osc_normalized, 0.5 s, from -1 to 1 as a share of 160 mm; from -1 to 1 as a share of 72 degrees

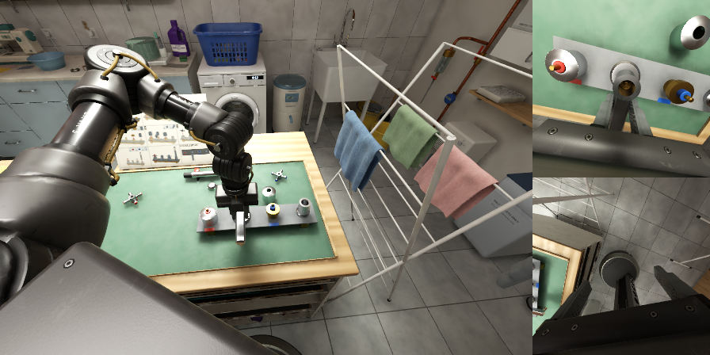R 340 -300 325, 0 0 -100, -42 -91 0, 110. L 415 256 112, 0 1 -100, 50 -86 -1, 28. Base. Camera 124 34 648, 63 29 -72, 42 -91 0

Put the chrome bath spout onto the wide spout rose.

[0.000, 0.000, 0.000, 0.000, 0.000, 0.000, -1.00, -0.005, -0.001, -0.074, 0.000, 0.000, 0.000, 0.99, 0.000, 0.000, 0.000]
